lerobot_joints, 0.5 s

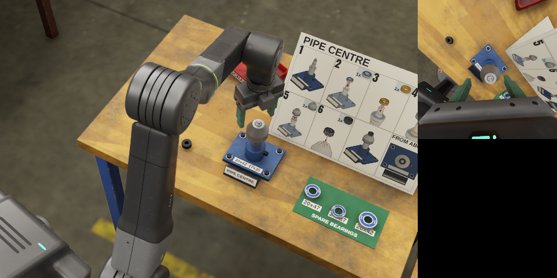R joints -1 31 77 0 72 -51, 570 -54 177, 0 0 -100, 79 -61 0, 75. Torso joints 425. Base. Camera -270 -323 1266, 54 25 -81, 44 -90 1
{"j1.pos": -1.2, "j2.pos": 31.2, "j3.pos": 76.7, "j4.pos": 0.3, "j5.pos": 72.0, "j6.pos": -51.3, "grip.pos": 68, "t1.pos": 425.2, "forward.pos": 0.0, "left.pos": 0.0, "turn_left.pos": 0.0}

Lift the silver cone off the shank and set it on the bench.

{"j1.pos": -0.3, "j2.pos": 35.1, "j3.pos": 80.6, "j4.pos": -0.2, "j5.pos": 64.0, "j6.pos": -42.2, "grip.pos": 68, "t1.pos": 425.2, "forward.pos": -0.1, "left.pos": 0.0, "turn_left.pos": 0.0}
